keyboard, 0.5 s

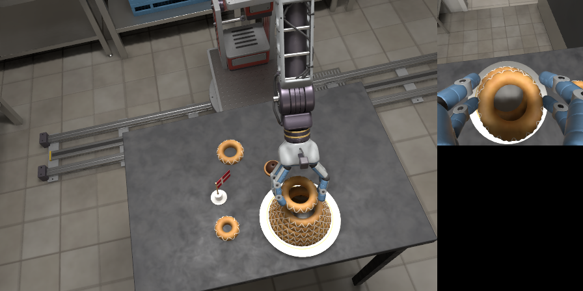R 114 916 363, 5 78 -63, -100 0 -8, 76, tips 18 -47 147, 18 46 147, -18 52 146, -18 -52 146. Camera 1075, -8 87 49, 100 10 0

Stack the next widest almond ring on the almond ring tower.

> d8 f23 s14 q1
